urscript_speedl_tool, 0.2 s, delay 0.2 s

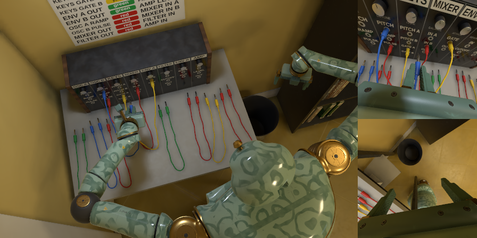R 403 1302 654, 1 100 0, 97 -1 -24, 110. L -266 1248 526, -11 64 76, 99 -2 16, 12. Base. Camera 2227, -5 93 36, 100 6 0

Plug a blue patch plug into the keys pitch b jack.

speedl(in_tool([0.000, 0.000, 0.000, 0.00, 0.00, 0.00]), a=5) # right
rq_move(0) # right
speedl(in_tool([-0.001, -0.026, 0.111, 0.05, -0.03, -0.05]), a=5) # left
rq_move(254) # left
set_base([0.000, 0.000, 0.00])
